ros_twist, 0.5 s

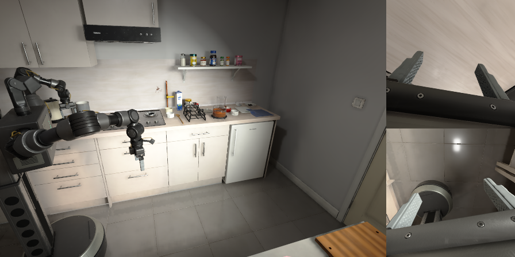R 562 -387 999, 0 0 -100, 0 -100 0, 110. L 200 641 1032, 0 0 -100, 98 19 0, 92. Base. Camera 369 -1325 1618, 46 79 -40, 87 -50 1

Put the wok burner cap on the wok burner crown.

right_twist: {linear: {x: 0.000, y: 0.000, z: 0.000}, angular: {x: 0.00, y: 0.00, z: 0.00}}
right_gripper: {position: 0.110}
left_twist: {linear: {x: 0.000, y: 0.000, z: 0.000}, angular: {x: 0.00, y: 0.00, z: 0.00}}
left_gripper: {position: 0.092}
cmd_vel: {linear: {x: -0.072, y: 0.000}, angular: {z: 0.023}}
